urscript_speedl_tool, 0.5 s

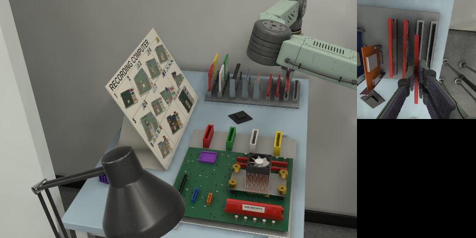R 339 718 1367, 0 100 0, 98 0 -18, 6. Base. Camera 809, -3 54 84, 100 5 0

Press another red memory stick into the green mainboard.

speedl(in_tool([-0.221, -0.036, -0.079, 0.00, 0.00, -0.57]), a=5)
rq_move(255)
set_base([0.000, 0.000, 0.000])
